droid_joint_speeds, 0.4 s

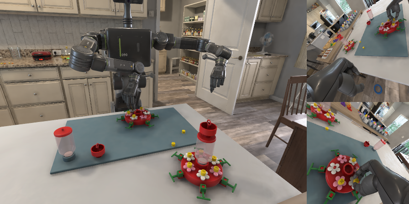R joints 81 13 -110 121 50 -108 146, 333 -43 74, 0 1 -100, 83 -57 0, 8, tips 14 34 124, 23 57 126, 6 59 125, -10 41 59, -21 40 53. L joints 36 85 -41 100 108 -55 -40, 412 413 164, 0 -1 -100, -70 71 -1, 16, tips 15 -25 125, 15 -69 125, 6 -43 74, -10 -41 65, -22 -39 60. Torso joints 328. Base. Camera 1160 -195 462, -87 29 -39, 31 95 2

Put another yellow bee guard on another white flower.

[-0.03, -0.01, -0.03, -0.02, -0.04, 0.02, 0.00, 1.00, 0.000, 0.000, 0.000, 0.000, 0.000, 0.000, 0.000, 0.000, 0.000, 0.000, 0.000, 0.000, 0.000, 0.000, 0.000, 0.00, 0.00, 0.00, 0.00, 0.00, 0.00, 0.00, 0.83, 0.000, 0.000, 0.000, 0.000, 0.000, 0.000, 0.000, 0.000, 0.000, 0.000, 0.000, 0.000, 0.000, 0.000, 0.000, 0.000, 0.000, 0.000, 0.000]
